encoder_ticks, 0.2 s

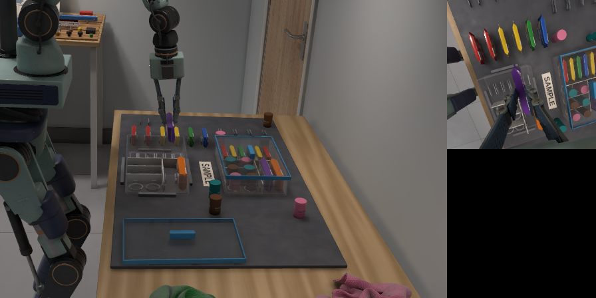R joints -5 21 -17 133 18 23 62, 397 -64 153, 9 0 -100, 100 1 9, 20. Torso joints 407. Base. Camera 298 -1783 822, 14 90 -41, 99 -12 8
1990,2288,1852,3557,2255,2307,2756,20,407,0,0,2048

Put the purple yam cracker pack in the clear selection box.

2096,2294,1868,3545,2272,2304,2650,18,407,0,0,2048
